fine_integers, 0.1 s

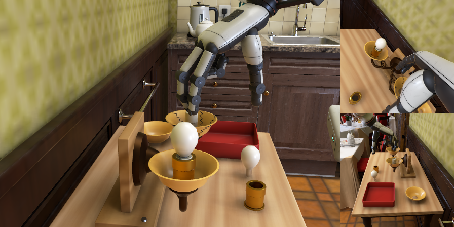R 444 441 206, 0 0 -100, 79 61 0, 126, tips 21 -8 177, 34 140 178, 9 140 178, -14 58 93, -30 55 84. Camera 332 1119 413, 30 -90 -33, -95 -32 1
44443,44145,20582,13884,28159,57,12593,2137,-759,17670,3414,13966,17760,901,13963,17753,-1385,5756,9317,-3026,5541,8438

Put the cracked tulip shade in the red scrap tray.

48152,42560,20300,12279,28884,89,12591,2130,-736,17602,3410,13989,17756,896,13986,17752,-1392,5722,9373,-3004,5556,8394
